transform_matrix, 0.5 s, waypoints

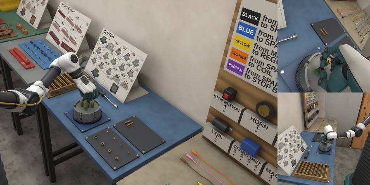R 567 -315 955, 2 7 -100, -18 -98 -7, 0, tips 17 35 107, 25 54 108, 6 45 63, -10 43 56, -22 41 51. Base. Camera -544 -845 1852, 80 20 -57, 28 -96 7
matrix: 0.984 -0.180 0.016 0.567 -0.181 -0.981 0.066 -0.315 0.004 -0.068 -0.998 0.955; gripper: 0.000; thumb: 0.017 0.035 0.107; index: 0.025 0.054 0.108; middle: 0.006 0.045 0.063; ring: -0.010 0.043 0.056; little: -0.022 0.041 0.051
base: 0.000 0.000 0.000

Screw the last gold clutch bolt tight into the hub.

matrix: 0.979 -0.205 0.015 0.568 -0.206 -0.976 0.067 -0.314 0.001 -0.069 -0.998 0.955; gripper: 0.006; thumb: 0.017 0.031 0.107; index: 0.025 0.061 0.108; middle: 0.006 0.044 0.067; ring: -0.009 0.041 0.058; little: -0.022 0.040 0.053
